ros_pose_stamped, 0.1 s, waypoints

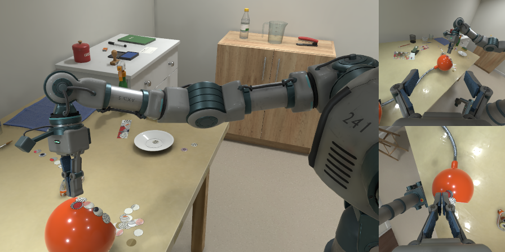R 610 44 211, -15 32 -94, 91 -32 -26, 1. L 461 415 359, 53 -82 -22, -80 -57 19, 96. Base. Camera 273 540 685, 16 -86 -49, -98 -19 2
right_pose: {position: {x: 0.6102, y: 0.0439, z: 0.2112}, orientation: {x: -0.812, y: -0.555, z: -0.028, w: 0.177}}
right_gripper: {position: 0.0013}
left_pose: {position: {x: 0.4606, y: 0.4155, z: 0.3588}, orientation: {x: 0.721, y: -0.302, z: 0.516, w: 0.350}}
left_gripper: {position: 0.0960}
base: {forward: 0.0000, left: 0.0000, turn_left: 0.000}

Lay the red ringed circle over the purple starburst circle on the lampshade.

right_pose: {position: {x: 0.5949, y: 0.0209, z: 0.2312}, orientation: {x: -0.784, y: -0.574, z: -0.133, w: 0.197}}
right_gripper: {position: 0.0598}
left_pose: {position: {x: 0.4602, y: 0.4139, z: 0.3596}, orientation: {x: 0.721, y: -0.303, z: 0.517, w: 0.349}}
base: {forward: 0.0002, left: 0.0000, turn_left: 0.001}
